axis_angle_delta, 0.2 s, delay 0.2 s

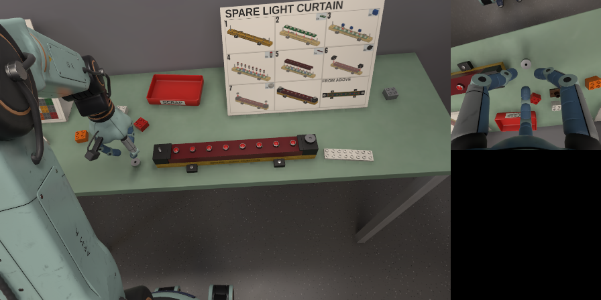R 389 96 87, 0 0 -100, 68 74 0, 33, tips 0 -25 146, 21 12 146, -21 12 146. Base. Camera -29 -196 722, 53 5 -85, -3 -100 -7

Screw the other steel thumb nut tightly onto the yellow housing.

position: 0.0 0.0 -3.9; rotation: -0.25 0.88 -0.41 0.1; gripper: 3.4; thumb: 0.0 0.0 -0.1; index: 0.1 0.0 0.0; middle: -0.1 0.0 0.0
base: 0.0 0.0 0.0
